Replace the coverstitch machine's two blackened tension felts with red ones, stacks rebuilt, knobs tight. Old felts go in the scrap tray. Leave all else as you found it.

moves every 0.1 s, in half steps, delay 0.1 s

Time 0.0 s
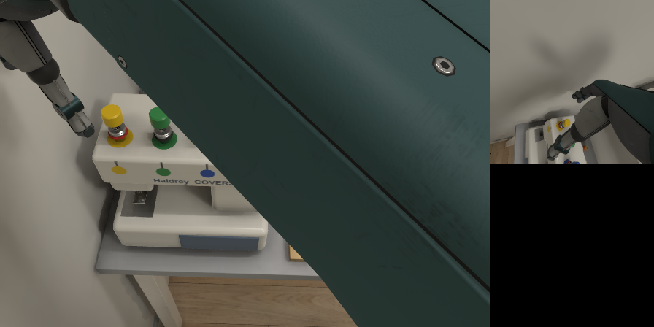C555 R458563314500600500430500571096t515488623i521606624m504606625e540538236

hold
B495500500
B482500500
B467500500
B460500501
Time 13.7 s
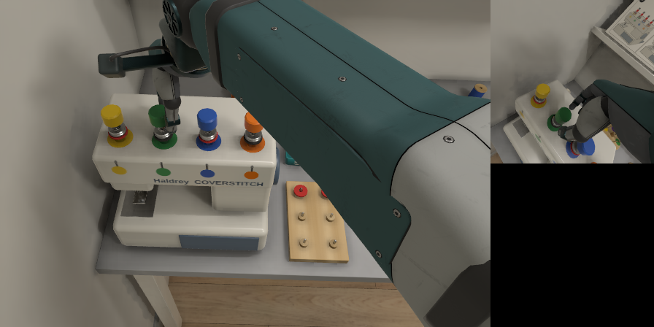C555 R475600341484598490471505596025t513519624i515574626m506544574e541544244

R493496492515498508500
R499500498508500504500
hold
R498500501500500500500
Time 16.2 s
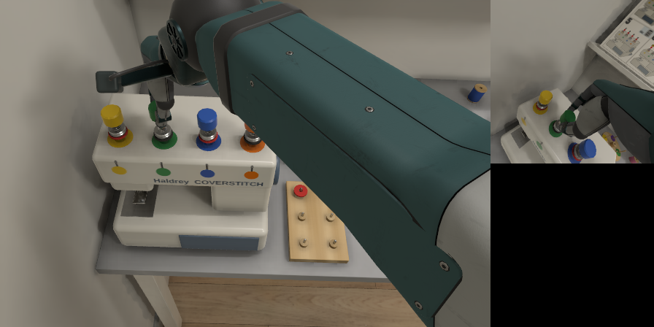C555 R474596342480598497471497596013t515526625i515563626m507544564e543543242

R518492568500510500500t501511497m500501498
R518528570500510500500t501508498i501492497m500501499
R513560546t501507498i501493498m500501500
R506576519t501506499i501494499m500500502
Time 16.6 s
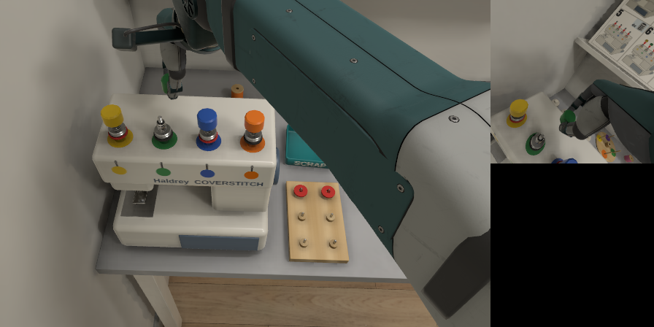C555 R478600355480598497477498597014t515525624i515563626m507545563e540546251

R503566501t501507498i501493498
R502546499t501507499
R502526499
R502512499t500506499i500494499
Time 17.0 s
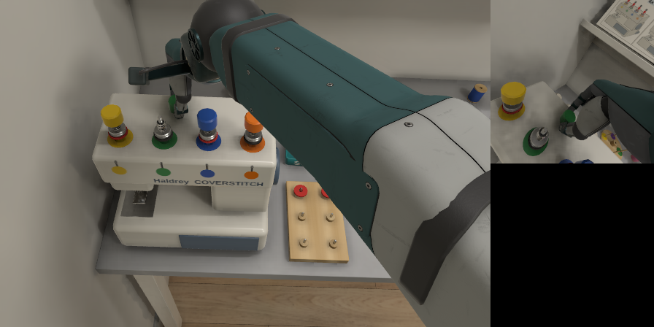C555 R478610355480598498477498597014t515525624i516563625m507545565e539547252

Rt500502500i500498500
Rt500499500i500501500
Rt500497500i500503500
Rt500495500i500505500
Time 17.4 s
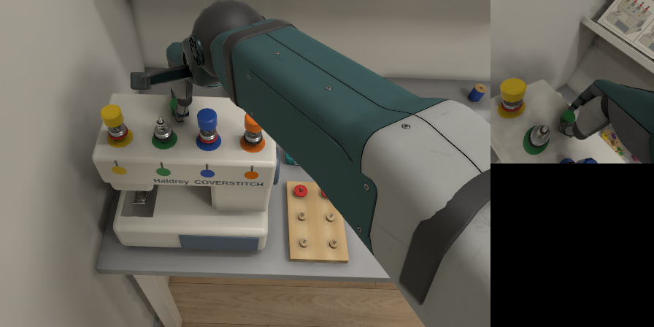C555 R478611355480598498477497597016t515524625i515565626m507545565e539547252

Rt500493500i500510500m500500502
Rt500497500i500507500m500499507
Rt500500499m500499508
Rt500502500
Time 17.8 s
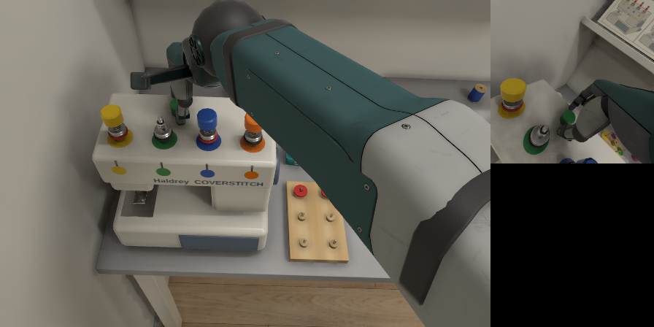C555 R478611355480598498477497597025t515519624i515574626m507544570e539547252

Rt500501500m500500503
Rm500500502
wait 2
R500486500t500501500i500498499
R500470500
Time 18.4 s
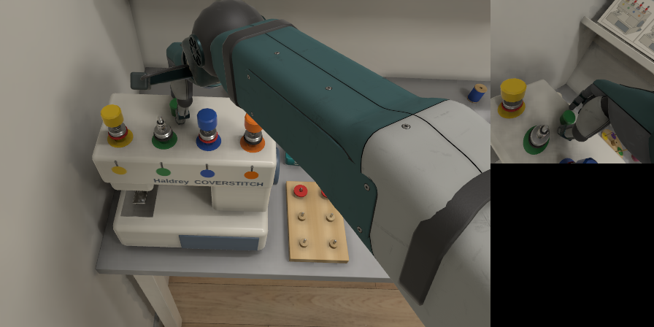C555 R478611355480598498477498597024t515520624i515574626m507544574e540547252

R500450500
R499438496
R491438473500496500500
R485454448500492500500
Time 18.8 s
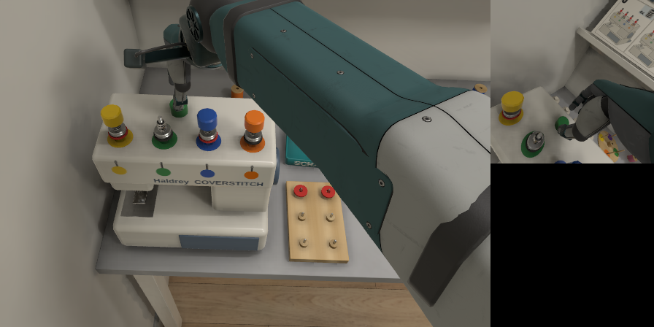C555 R478600355480598498476497597022t515521624i515572625m507544574e540546249

R482490430500490500500
R482524432500492500500
R488546457500494500500
R495550483
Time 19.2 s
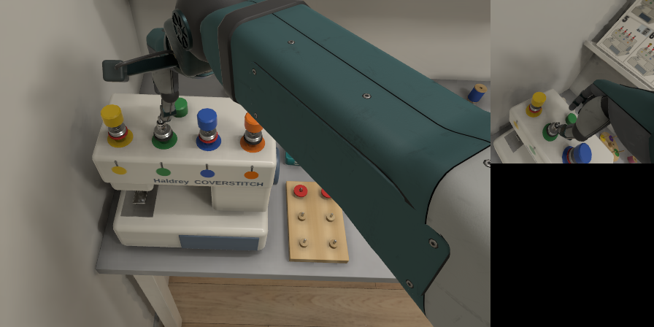C555 R474600341480598497470497595022t515521624i515572625m507544574e543542241

R497540497
R497526499
R498512501
R500506500
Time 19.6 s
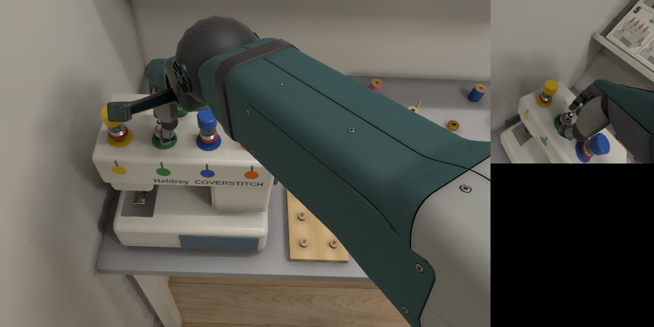C555 R474607341480598497470497595022t515521624i515572625m507544574e543543242

R500502500
hold
Rt500505500i500497500
hold
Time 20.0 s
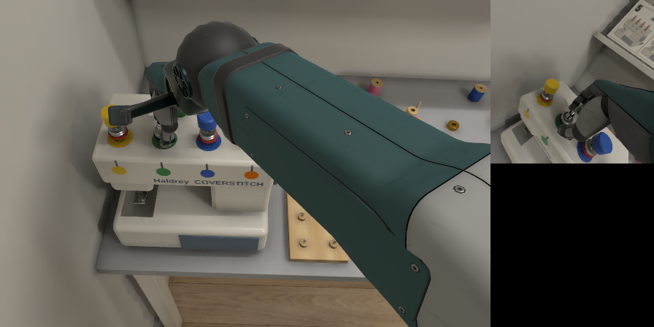C555 R474607341480598497470497595021t515522624i515571625m507544574e542543242

Rt500505500i500496500
Rt500505500i500497500
Rt500504500i500497500
Rt500504500i500497500
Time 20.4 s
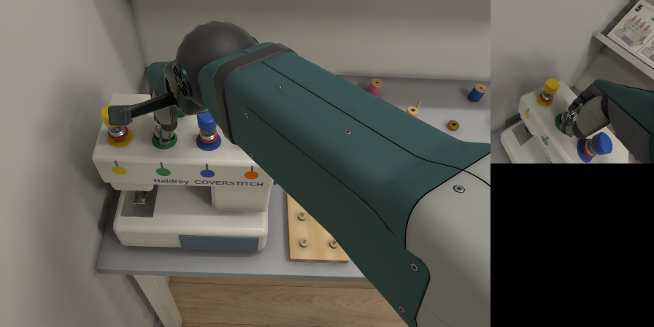C555 R474607341480598497470497595013t515528625i515567625m507544574e542543242

Rt500499500i500496501
hold
Ri500498500
Rt500506499i500497499m500500499
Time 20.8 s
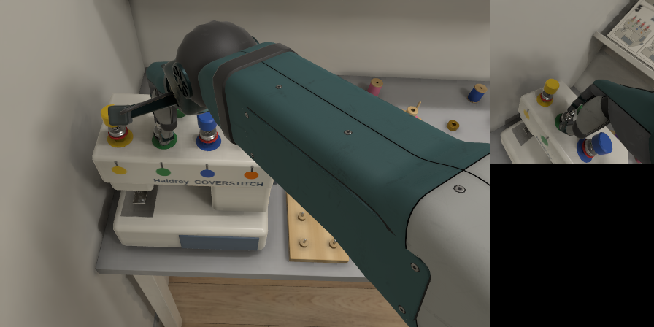C555 R474607341480598497470497595013t515526625i515565626m507544574e542543242

Rm500500497
Rt500507499i500496499
Rm500500497
Rt500505499m500500497
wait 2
R500488500
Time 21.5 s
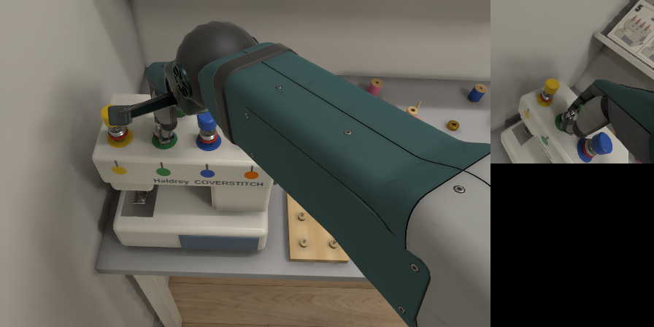C555 R474607341480598497470497595011t515529625i515565626m507544569e542543242

R500474500
R500454500
R496442501
R479442500500498500500
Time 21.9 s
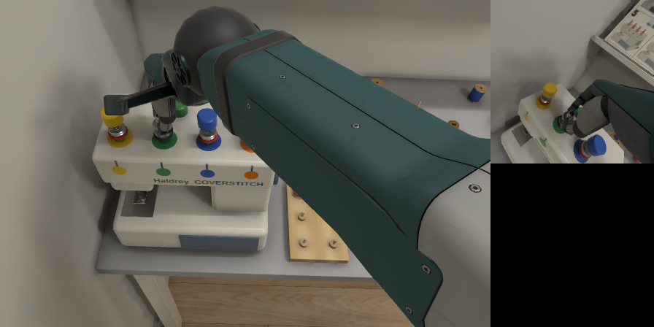C555 R474601341480598497470497595011t515529625i515564626m507544569e543542241

R458454501500494500500
R437476501500490500500
R427496502500488500500
R439512501
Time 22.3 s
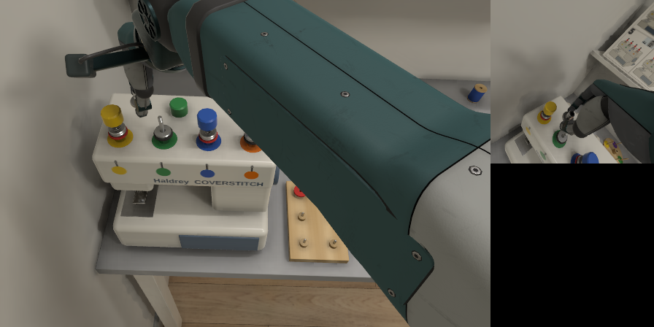C555 R464593341480598496465497594011t515529625i515564626m507544569e538545246

R462520500500494500500
R482518497
R493516498
R497510499
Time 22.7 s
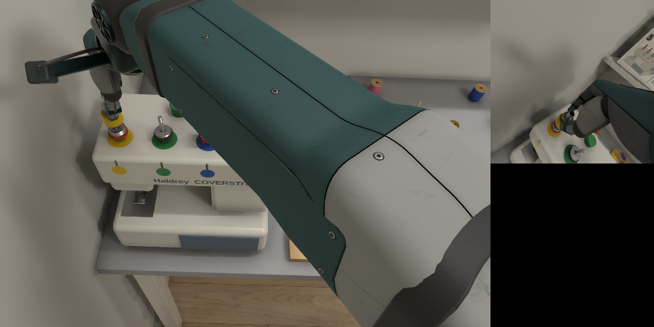C555 R457597341481598495461498592011t515529625i515564626m507544569e535546248

R500506500t500504499i500497499m500500499
Rt500501500i500499500m500500499
Rt500499500i500501500m500500501
Rt500497500i500503500m500500501
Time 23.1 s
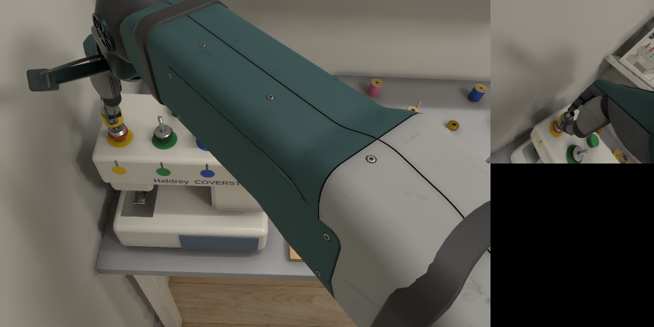C555 R457598341481598495461497592011t515528625i515565626m507544568e535546248

Rt500495500i500505500
Rt500492500i500508500m500500502
Rt500494500i500505500m500499503
Rt500497500m499499503
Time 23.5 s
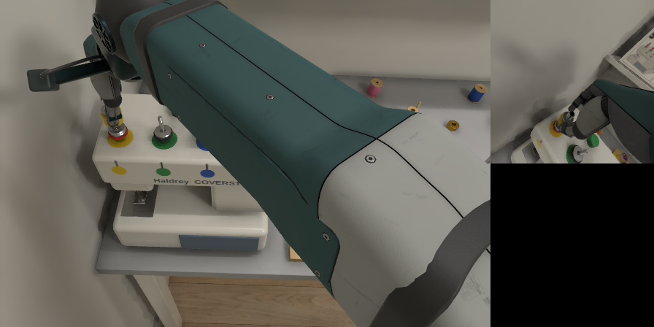C555 R457598341481598495462497592020t515522625i515572626m507544570e535546248

Rm499500503
Rt500501500
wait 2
R500490500
R502478499
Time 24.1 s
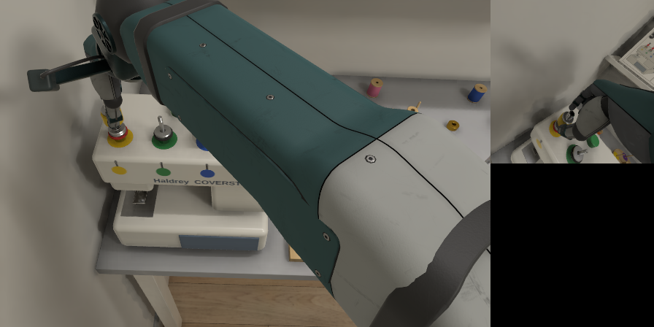C555 R457598341481598495462497592022t515521625i515573626m506543574e535546248

R512466498500502500500
R529462499500504500500
R554474499500508500500
R570494501500512500500
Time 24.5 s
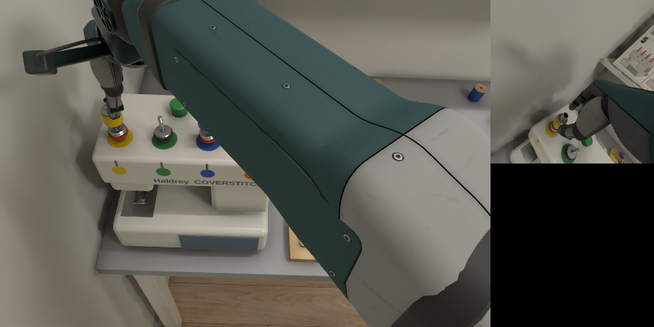C555 R461591341481598495463497593022t515521625i515573626m506543574e538545245

R565516500500510500500
R551536501500508500500
R528560502
R513574500
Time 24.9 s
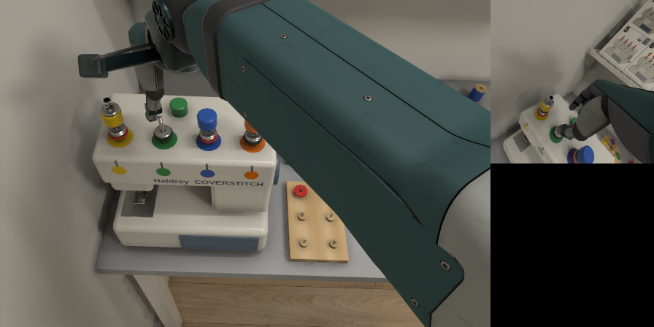C555 R473596341480598497470497595022t515521625i515573626m506543574e543542241

R503566501
R501544502
R503522501
R502512499
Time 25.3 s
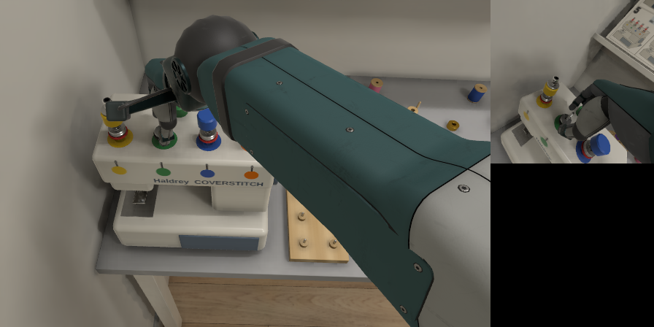C555 R474607341480598497470497595022t515521625i515573626m506543574e542543242

hold
hold
Rt500506500i500494500
hold
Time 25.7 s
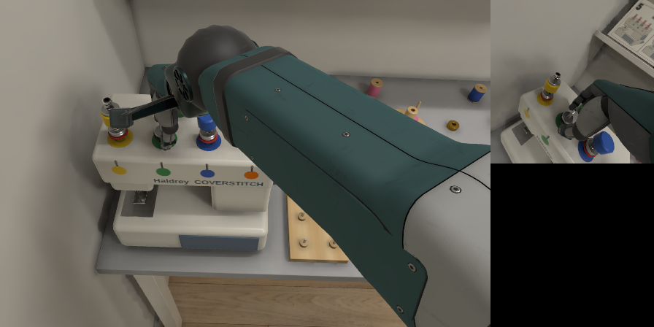C555 R474608341480598497470497595020t515522625i515572626m506543574e542543242

Rt500506500i500493500
Rt500505500i500493500
Rt500500499i500493500
Rt500502499i500497499
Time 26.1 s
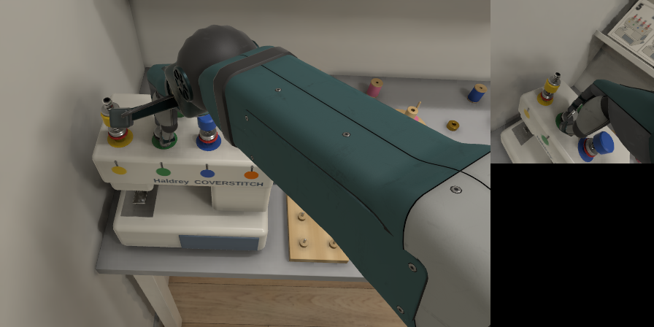C555 R474608341480598497470497595012t515527625i515565626m506543574e542543242

Rt501505499i501495498m500500499
Rt501507499m500500497
hold
Rt500505499i500496499m500500497
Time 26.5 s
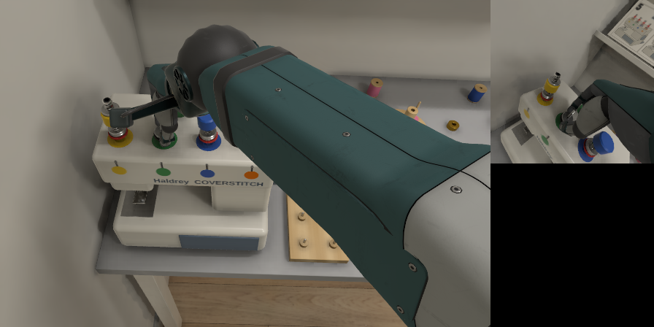C555 R474608341480598497470497595011t515528624i516564625m506544571e542543242

Rm500500497
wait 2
R500494500
R500484500
R500476500
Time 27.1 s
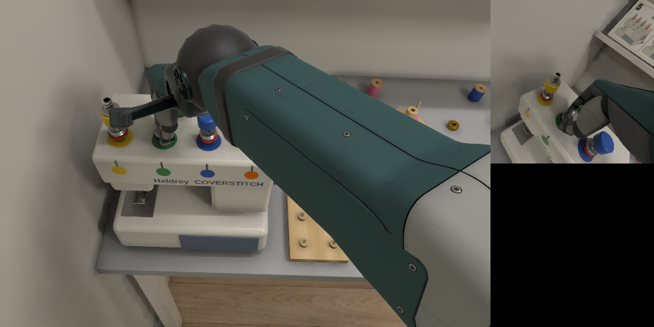C555 R474608341480598497470497595011t515528624i515564625m506544569e543542242

R500474500
R500480500
R500486500
R500492500
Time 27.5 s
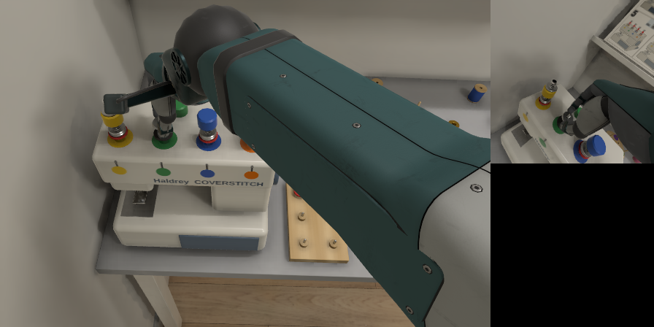C555 R474603341480598497470497595011t515528624i515564625m506544569e543542241

R500496500
R500498500
hold
hold
hold
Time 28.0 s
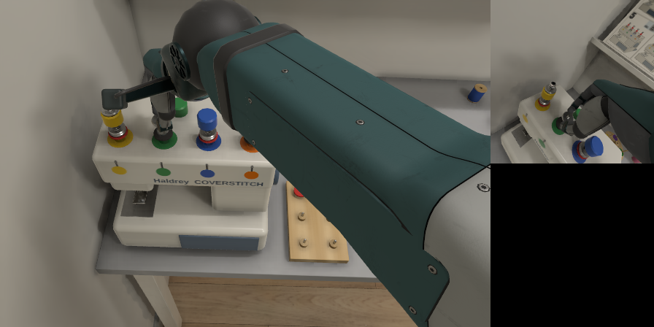C555 R474602341480598497470497595011t515528624i515564625m506544569e543542241

R500482500
R504462501
R521454500500504500500
R542458499500506500500
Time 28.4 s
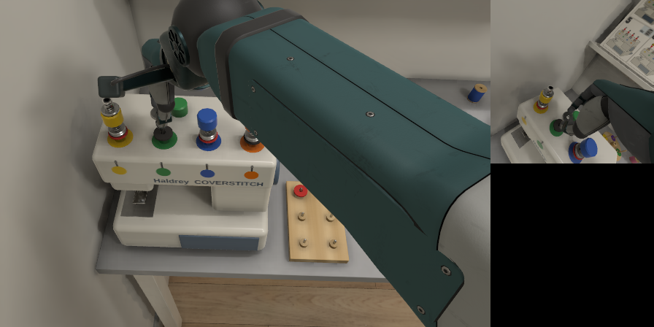C555 R475596341480598497471497596011t515528624i515564625m506544569e544542240

R563474499500510500500
R571494498500512500500
R559512500497510499500
R538520500497506499500
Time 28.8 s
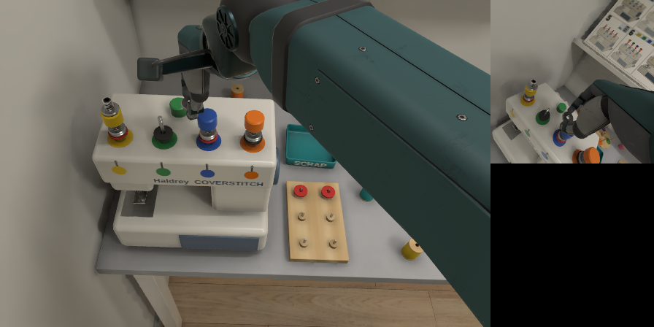C555 R488594340480598498478497598011t515528624i515564625m506544569e549540235

R520520502
R509516501
R504510501500500500500
R501506502i500497499
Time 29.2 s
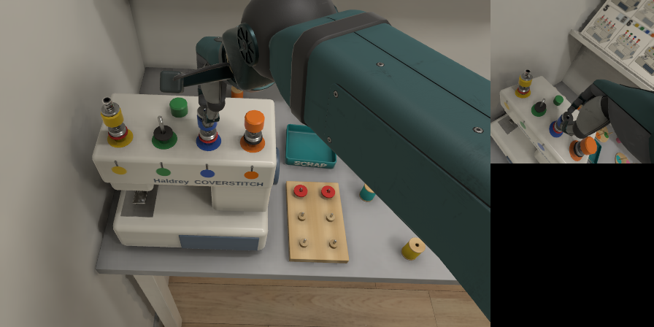C555 R490597340480598498479498598011t515528624i515564625m506544569e549540234

R500502500t500501500i500499500
Rt500499500i500501500
Rt500497500i500503500
Rt500495500i500505500
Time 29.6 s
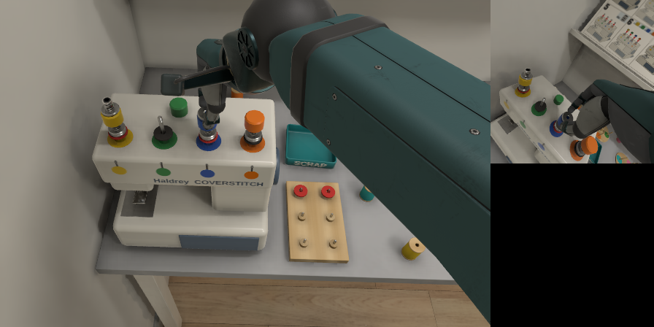C555 R490598340480598498479498598013t515526625i515565625m506544569e549540234

Rt500493500i500508500m500500502
Rt500496500i500506500
Ri500503500m500500502
Rm500500502
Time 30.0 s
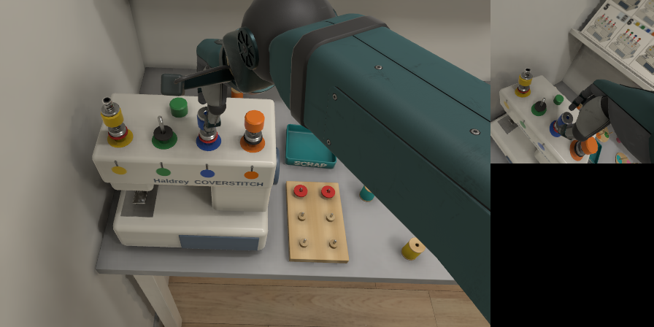C555 R490598340480598498479498598022t515521624i515572625m506544571e549540234

Rm500500502
Rm500500502
Rm500500502
Rm500500502
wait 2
R496490501
R487482500500498500500
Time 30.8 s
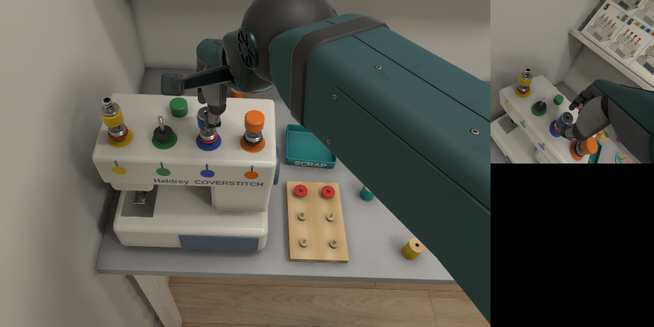C555 R490597340480598498479498598022t515521624i515573625m506543574e549540235

R460482500500492500500
R435492502500488500500
R425514503500488500500
R433536501500490500500
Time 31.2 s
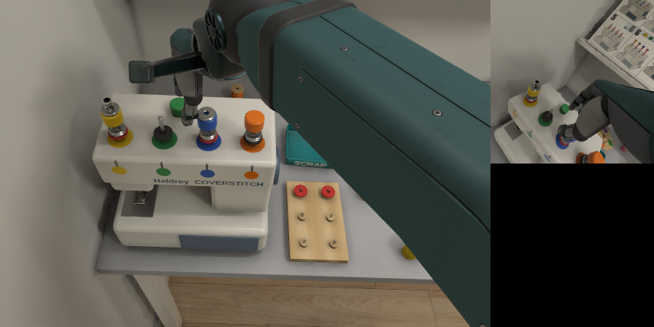C555 R479596341481598497473498596022t515521624i515573625m506543574e545541239

R458554499501494502500
R483564499
R497552499
R499534498
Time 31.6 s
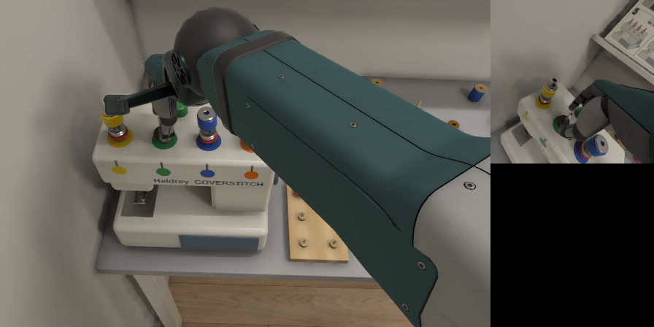C555 R474607341480598497470497595022t515521624i515573625m506543574e542543242

R499518498
R500510500
hold
hold
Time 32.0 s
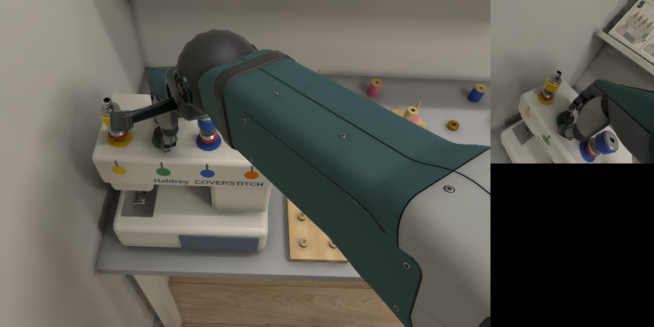C555 R474610341480598497470497595022t515521624i515573625m506543574e542543242

Rt501506500i500495500
hold
Ri500495500
Rt500505500i500494500
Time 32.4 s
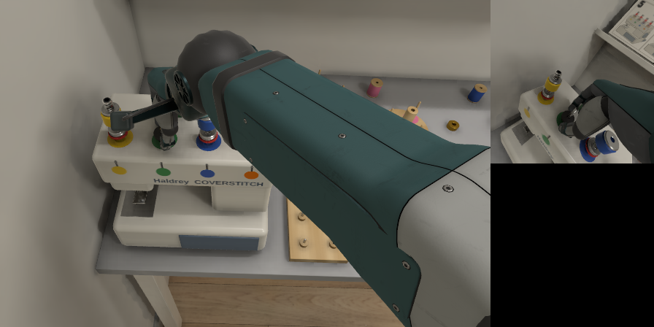C555 R474610341480598497470497595015t515526625i516568626m506543574e542543242

Rt500499500i500495500
Ri500494500
Rt500505499i500496499
Rt501511498i501494498m500500498
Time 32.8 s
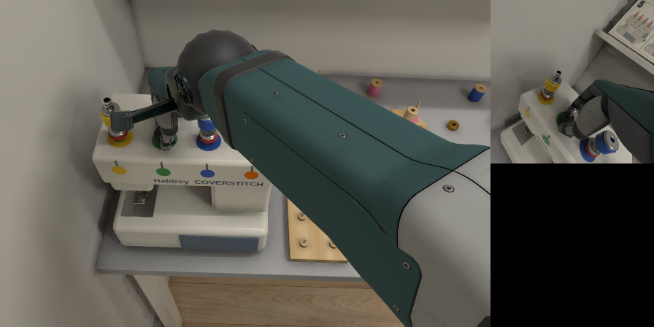C555 R474610341480598497470497595014t515525625i515564626m506543574e542543242

Rt501514497i501491497m500500497
hold
Ri501489497m500500497
Rt501512497m500500497
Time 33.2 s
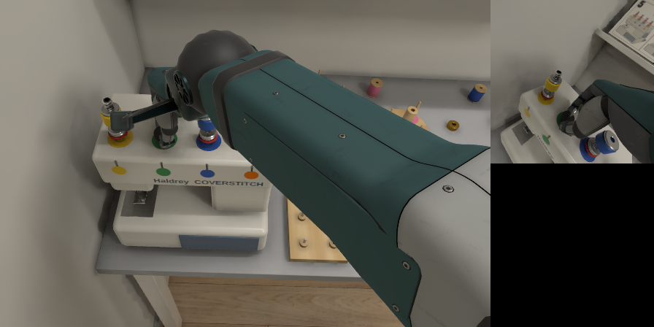C555 R474610341480598497470497595012t515527624i515565626m506544571e542543242

Rm500500497
R500498500
R500486500m500500497
R500470500
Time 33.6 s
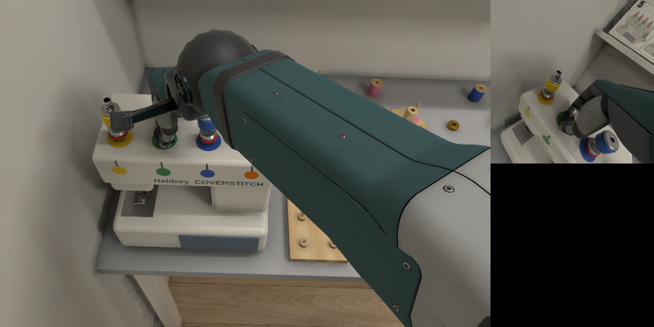C555 R474609341480598497470497595012t515527624i515565626m506544568e542543242

R500450500
R503436501t500512497m500500497
R515432508500502500500
R535436516500506500500
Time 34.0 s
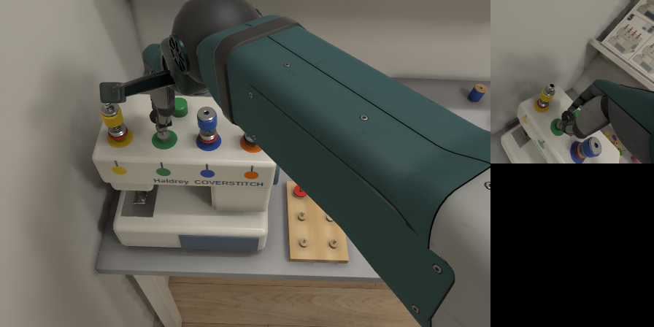C555 R475597341480598497471497596012t515527624i515565626m506544564e543542241

R562452529500514500500m500501498
R585470542500520500500
R599492548498524501500
R604510551499526503500
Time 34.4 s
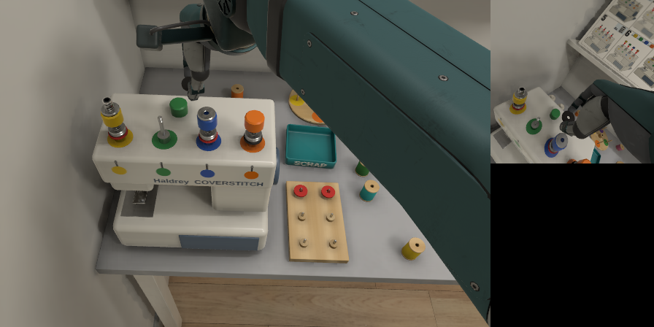C555 R490590349479598499483498599012t515528624i515565626m506545562e547542241

R604526549499528504500
R602538549500530506500
R599550546501530508500
R594560545501530510500
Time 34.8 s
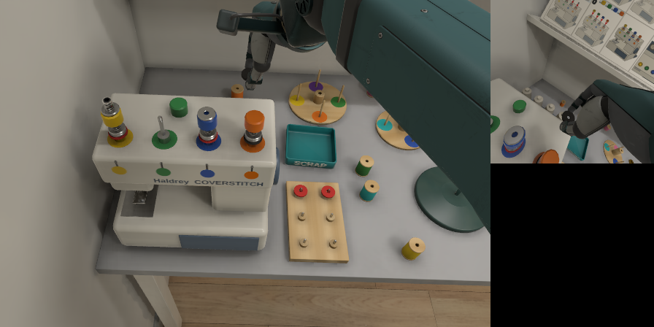C555 R510597358474597503504498600012t515528624i515565626m506545562e550542243

R589568541501530510500
R582576539503528510500
R576584534503526510500
R572590534503524510500
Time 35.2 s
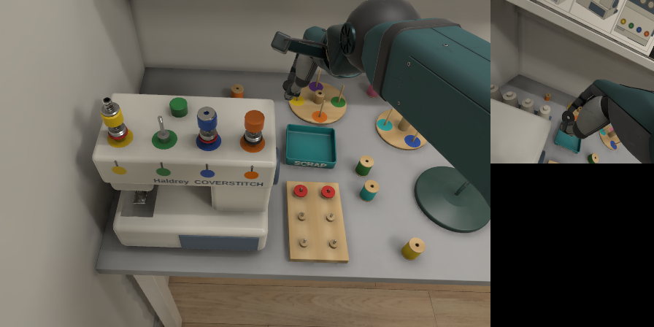C555 R526612366468594510524498597012t515528624i515565626m506545562e553543247

R565594534503524510500
R560596531505520509500
R555596528504518507500
R553600527504516505500
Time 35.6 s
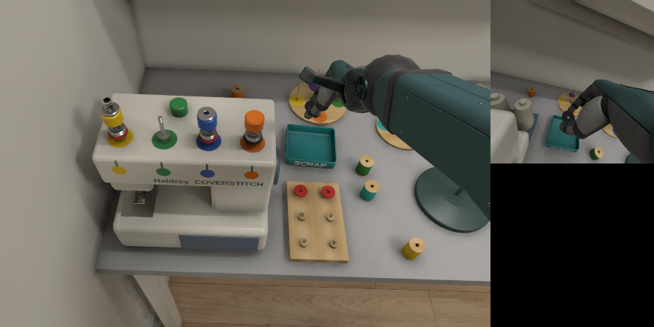C555 R538632373464592517539498592012t515528624i515565626m506545562e555547257

R548602526501512504500
R543600524501510502500
R533588519503506501500
R525574513502504499500
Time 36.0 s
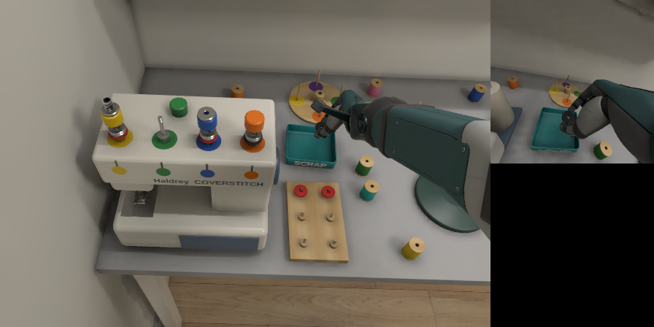C555 R546652378464591521545498589012t515528624i515565626m506545562e557555269

R514550506
R507532502
R503516501
R502508499
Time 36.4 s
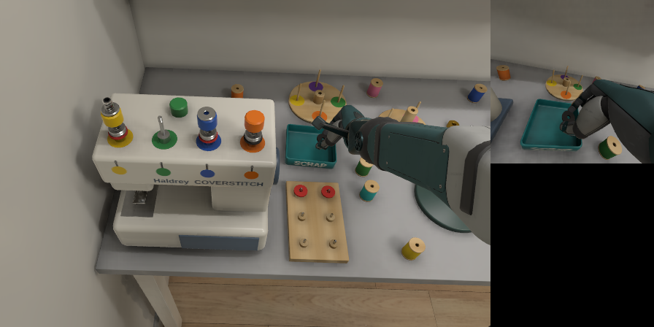C555 R548660379465591521546497589012t515528624i515565626m506545562e557558273

R502502499
hold
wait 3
R498508507
R495516512
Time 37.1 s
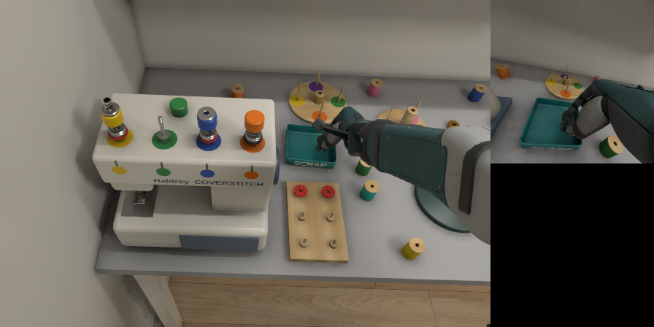C555 R548661379465591521546497589012t515528624i515565626m506545562e557559274

R495528512
R496534508
R499528504
R501518502
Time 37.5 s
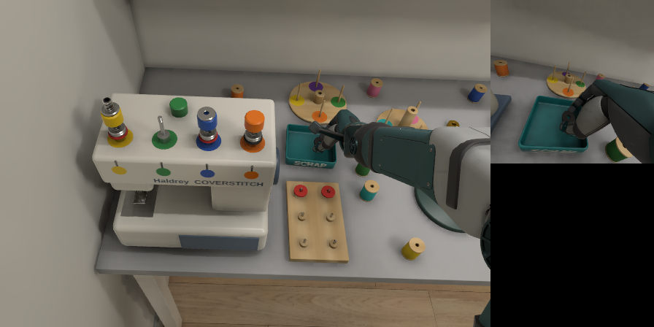C555 R547667381464591521546498589012t515528624i515565626m506545562e557562278

R500510500
Rt501509498i501492498
Rt500503499i500497499
Rt500499500i500501500
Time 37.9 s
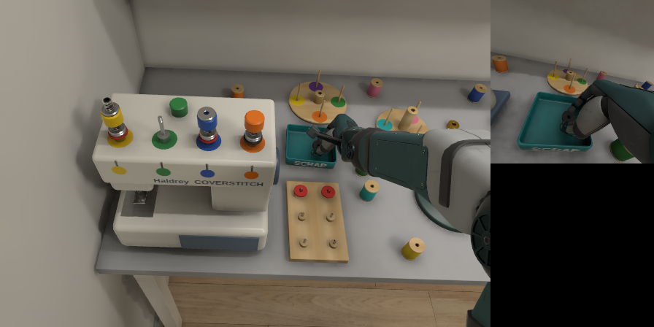C555 R547668381464591521546497589012t515527624i515565626m506545562e557563278

Rt500497500i500503500
Rt500495500i500505500
Rt500493500i500507500m500499505
Rt500496500i500505500m500499506
